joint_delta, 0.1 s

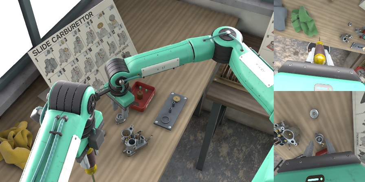R joints 93 29 -96 85 -87 86 -24, 657 -127 51, 1 0 -100, 99 -16 1, 42. L joints 124 42 -91 104 123 -105 81, 483 181 333, -5 -1 -100, 24 -97 0, 31. Torso joints 505. Base. Camera 139 433 1053, 40 -51 -76, -79 -61 -1

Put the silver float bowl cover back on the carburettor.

R497500499501497497501500 L500500500499500500500469 B500500500
